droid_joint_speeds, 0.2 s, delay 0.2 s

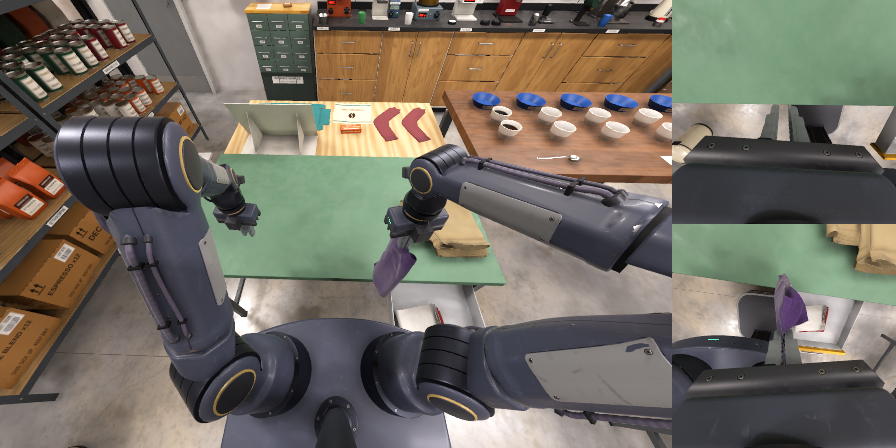R joints -63 1 -39 119 -20 70 21, 314 -162 1126, 1 0 -100, 19 -98 1, 3. L joints -33 35 -53 108 11 45 -27, 432 278 992, 0 0 -100, -10 -99 0, 14. Torso joints 587. Base. Head 0 55. Camera 44 0 1590, 57 0 -82, 0 -100 0

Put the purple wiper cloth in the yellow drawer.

[0.00, 0.01, 0.00, 0.00, 0.00, 0.00, 0.00, 0.96, 0.01, 0.00, 0.00, 0.00, 0.00, 0.00, 0.00, 0.88, 0.000, -0.170, -0.115, -0.05, 0.00, 0.00]
